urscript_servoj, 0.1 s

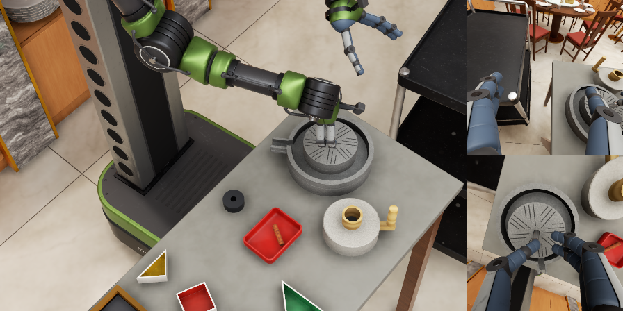R joints -16 21 66 41 -90 77, 555 -8 141, 8 5 -100, 44 -90 -1, 17, tips 0 -16 145, 12 18 147, -12 18 146. L joints 17 -14 100 67 -66 29, 539 217 210, 85 -7 -52, -6 -100 3, 126, tips 0 75 145, 12 -74 147, -12 -74 147. Torso joints 816. Base. Camera 1087 -926 1624, -38 42 -83, 80 60 -6
servoj([-0.2781, 0.3600, 1.1519, 0.7071, -1.5709, 1.3377]) # right
rq_move(221) # right
set_thumb([0.000, -0.016, 0.145]) # right
set_index([0.012, 0.018, 0.147]) # right
set_middle([-0.012, 0.018, 0.146]) # right
servoj([0.2932, -0.2429, 1.7467, 1.1728, -1.1517, 0.5026]) # left
rq_move(0) # left
set_thumb([0.000, 0.075, 0.145]) # left
set_index([0.012, -0.074, 0.147]) # left
set_middle([-0.012, -0.074, 0.147]) # left
set_torso([0.816])
set_base([0.000, 0.000, 0.0000])

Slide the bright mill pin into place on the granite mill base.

servoj([-0.2793, 0.3654, 1.1115, 0.7036, -1.5433, 1.3173]) # right
rq_move(214) # right
set_thumb([0.000, -0.019, 0.146]) # right
set_index([0.012, 0.018, 0.146]) # right
servoj([0.2927, -0.2417, 1.7468, 1.1719, -1.1521, 0.5046]) # left
